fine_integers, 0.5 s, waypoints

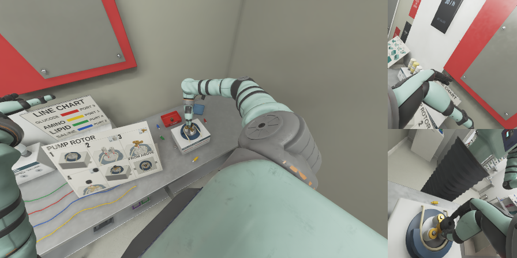R 402 -378 157, 0 -1 -100, -61 79 -1, 12, tips 11 22 104, 13 56 105, 5 37 58. L 508 45 522, 62 -75 -22, -76 -65 8, 81, tips 13 10 103, 18 -89 104, 3 -89 105. Base. Head -45 52. Camera 48 -56 724, 44 -44 -79, -71 -71 0
40225,-37802,15700,10174,-29683,112,1219,1132,2191,10403,1287,5648,10491,530,3692,5762,50771,4497,52204,19179,-8093,14850,8060,1271,1026,10333,1783,-8897,10429,342,-8946,10526,0,0,0,-7839,9029

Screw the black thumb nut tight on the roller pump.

40156,-37815,15724,-6601,-30727,142,0,1473,4099,9864,1522,3926,9967,530,3693,5510,50734,4529,52215,19176,-8077,14855,8060,1269,1025,10334,1784,-8896,10429,342,-8945,10527,3,3,0,-7824,9014
